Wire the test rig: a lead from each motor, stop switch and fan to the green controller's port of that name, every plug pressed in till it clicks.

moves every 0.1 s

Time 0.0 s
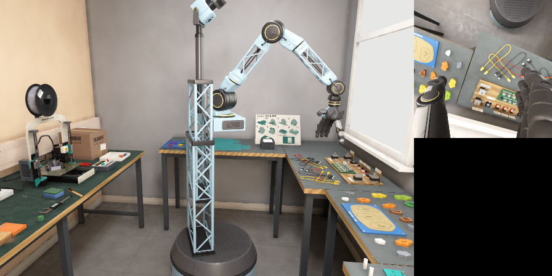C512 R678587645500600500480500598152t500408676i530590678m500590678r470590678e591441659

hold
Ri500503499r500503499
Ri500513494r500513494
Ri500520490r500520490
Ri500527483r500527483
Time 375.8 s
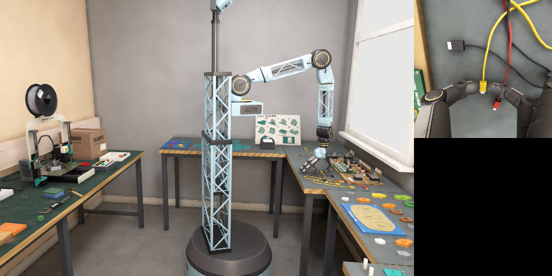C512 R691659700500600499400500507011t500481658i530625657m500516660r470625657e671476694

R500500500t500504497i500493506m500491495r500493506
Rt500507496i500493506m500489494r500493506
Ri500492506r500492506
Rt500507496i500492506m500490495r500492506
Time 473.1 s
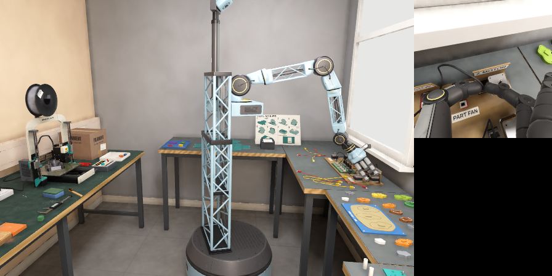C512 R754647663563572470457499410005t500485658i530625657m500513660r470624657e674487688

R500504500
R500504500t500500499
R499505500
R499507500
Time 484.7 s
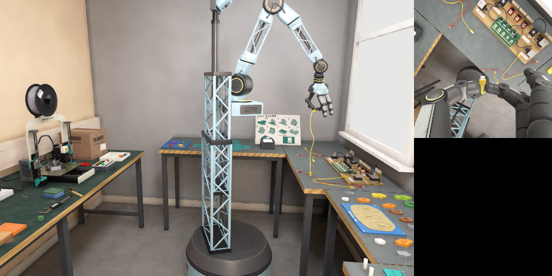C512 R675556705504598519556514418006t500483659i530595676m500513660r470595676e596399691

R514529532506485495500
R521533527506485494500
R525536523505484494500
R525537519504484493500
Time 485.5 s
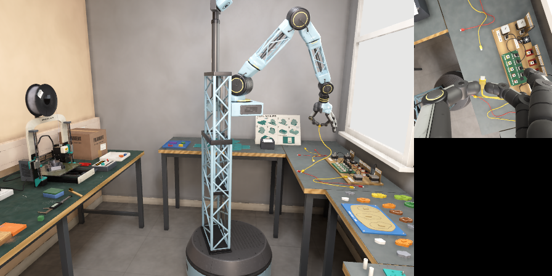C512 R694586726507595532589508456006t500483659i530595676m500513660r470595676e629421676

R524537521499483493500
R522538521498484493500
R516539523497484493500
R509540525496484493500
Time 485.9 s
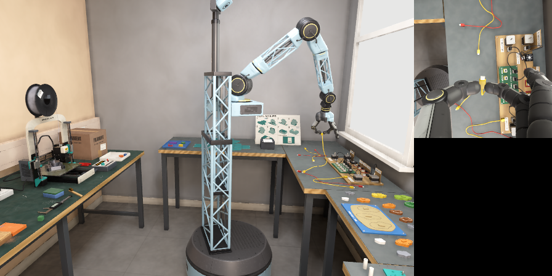C512 R702602735508595531598499480006t500483659i530595676m500513660r470595676e645435679

R501539527495484494500
R494538528494484495500
R489536528493484495500
R485534527493485496500
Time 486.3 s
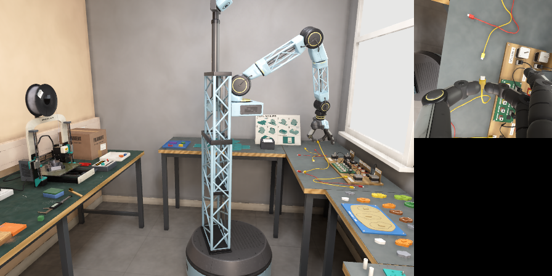C512 R698618747508597525599491504006t500483659i530595676m500513660r470595676e656445695

R483532526493487497500
R483530525493488498500
R484530525493488498500
R484530525493488498500
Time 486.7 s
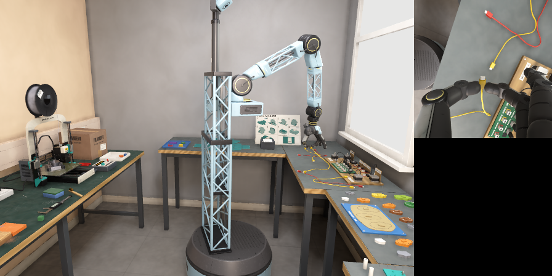C512 R691632758507598517597489524006t500483659i530595676m500513660r470595676e661452718

R483530525492489499500
R482531526492489500500
R482533527493490500500
R484536526493491499500
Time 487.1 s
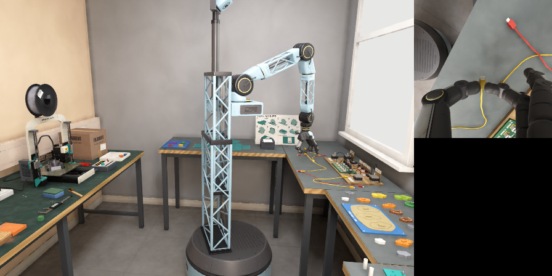C512 R684646768505600508591493540006t500483659i530595676m500513660r470595676e662462745

R485536523494492500500
R489534516496494500500
R494528507497497500500t500506497m500491495
R498515502t500501499m500498499
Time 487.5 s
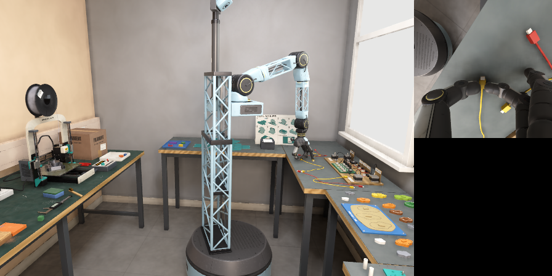C512 R680658774506600503588493546006t500483658i530596676m500513660r470596676e660474763

Rt500499500m500501500
hold
Rt500498500m500501500
Rm500501500
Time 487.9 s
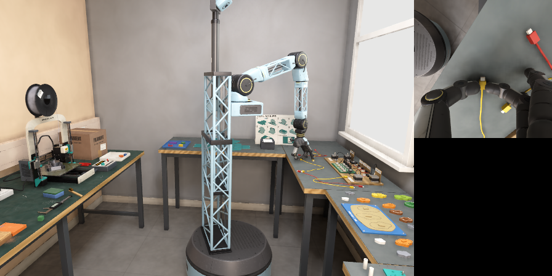C512 R680658774507600503588492546009t500482658i530596676m500514660r470597675e659474765

R500505501t500495500m500504500
Rt500493500i500507497m500509500r500506497
Rt500495500i500522486m500507500r500515491
Rt500498500i500524485m500504500r500517490
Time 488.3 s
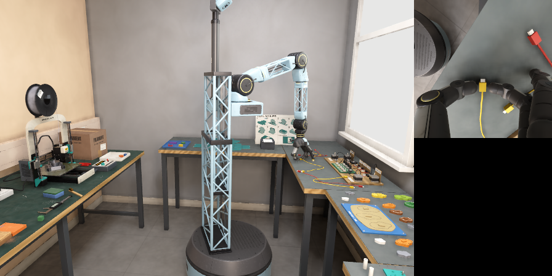C512 R680659774507600503588493546021t500477658i530610668m500521660r470607670e659475765

Ri500522483r500526481
Ri500511491r500523481
Ri500503497m500499500r500512490
Rr500499500
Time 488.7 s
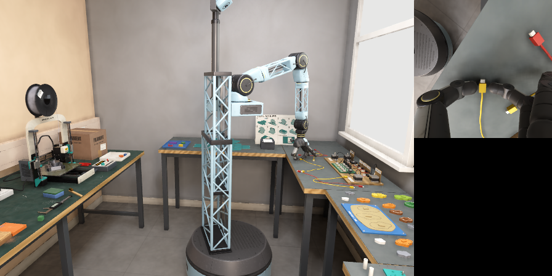C512 R680659774505600502588495547021t500477657i530622660m500521660r470629653e660476764

R500499500r500495505
R500494500i500504496
R500488499
R500481499
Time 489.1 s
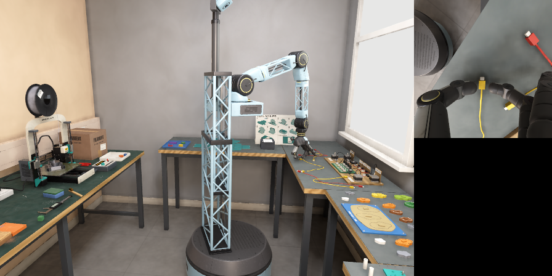C512 R680656774505600502588495547021t500476658i530622660m500521660r470625657e659473763

R499477500i500503497
R500477500
R500481500
R500490500
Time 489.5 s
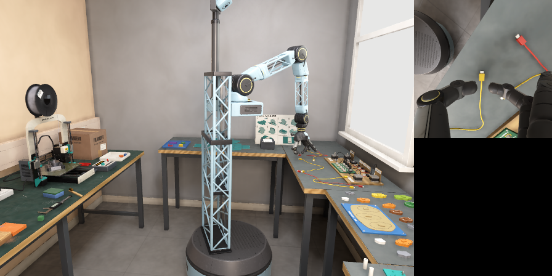C512 R680647774505600502588495547021t500476658i530621661m500521660r470625657e656465761

R500497500i500503497
hold
hold
R502498498494500504500t500503500i500505496m500498500e499501503
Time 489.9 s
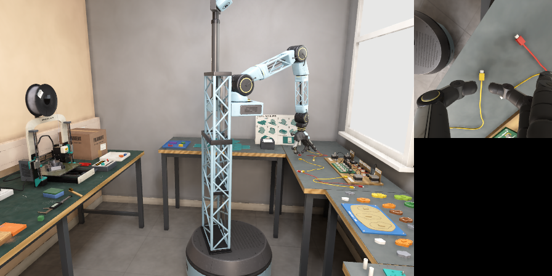C512 R679647774504600501588496547021t500477658i530620661m500521660r470625657e656464761

R503496496489499509500t500501499m500498499
R505495495493499513500t500504498i500502498m500494497r500497502e510506484
R506494492499499515500t500502500i500503497m500499500r500500499e519508465
R506494490504499515500t500502499i500502498m500497499r500499500e522509456
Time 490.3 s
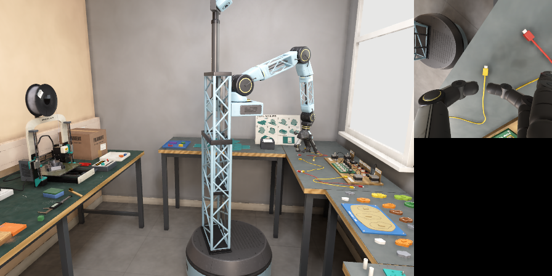C512 R681644771485599493586516548014t500480657i530620661m500517659r470623658e660466755

R504497492510499511500t500500501i500504496m500501502r500502498e521507448
R502500495515500506500t500501500m500498500r500501500e520508440
R502500494517501504500t500500501i500505496m500501501r500502499e518509434
R502500493518501504500i500503497e516512431
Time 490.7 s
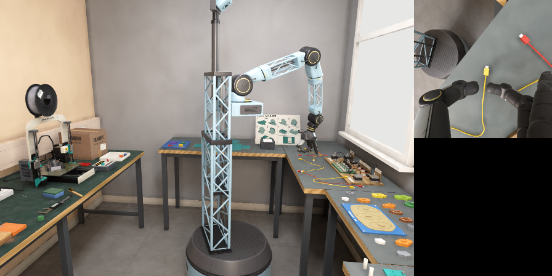C512 R682644769476596513584515552013t500480658i530622659m500517660r470625656e668469732

R501502495519502503500i500505496e514517429
R501504496519502502500i500502498e511522428
R501504496519502501500e508527427
R501505496520502501500e504531426
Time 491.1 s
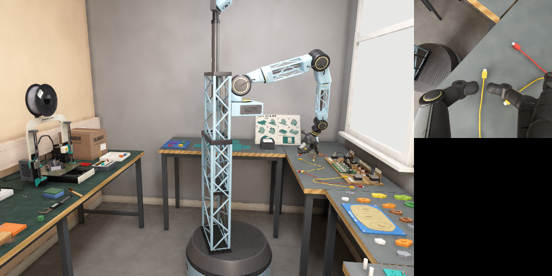C512 R682645768473589538585503553014t500480658i530624657m500517660r470625657e673477704

R501505497520503501500e500536427
R500506497521503501500e496542428
R500507497520503501500e494545437
R500512498515502500500
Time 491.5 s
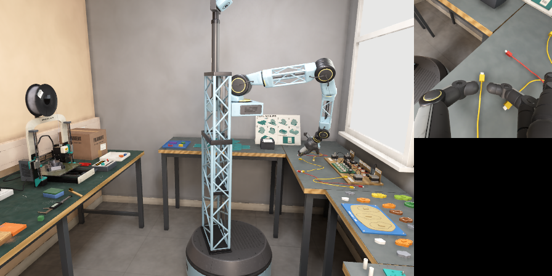C512 R683647768474574561587490549014t500480658i530624657m500517660r470625657e672493677

R500514499509502500500
R499510500
hold
hold
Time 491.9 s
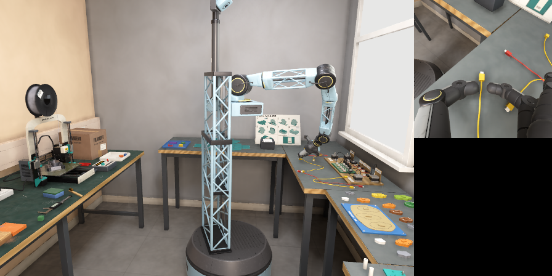C512 R683650768474571566587488547014t500480658i530624657m500517660r470625657e671502669

R496510506500505500500
R493519511500509500500
R493520510500508500500
R497516506
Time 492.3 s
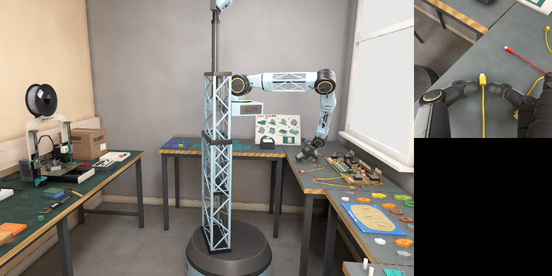C512 R681657771481571568591488539014t500480658i530624657m500517660r470625657e671509666

R499509503
hold
R500503501r500499501
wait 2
R500502501t500498502
R500501501t500500501m500499500r500499500
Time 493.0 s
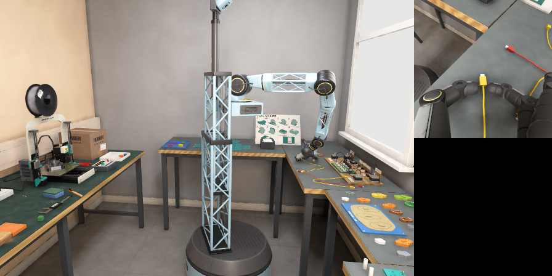C512 R681658772481571568592488539013t500481657i530624657m500517660r470625657e671511667

Rt500504501m500495500
hold
Rt500504501m500495500
Rt500504500m500495500
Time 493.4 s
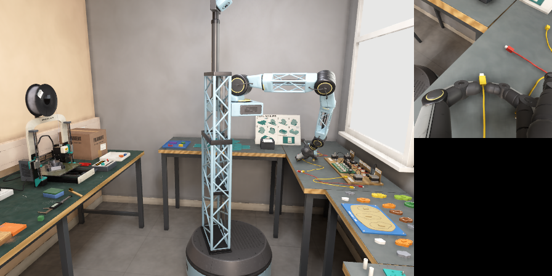C512 R681658772481571568591487538007t500484658i530624657m500514661r470622659e671511666

Rt500502499i500499501m500494497r500502498
Rt500508494i500494505m500483489r500499501
Rt500514490i500493506m500474481r500495504
Rt500517489i500492506m500472479r500492507
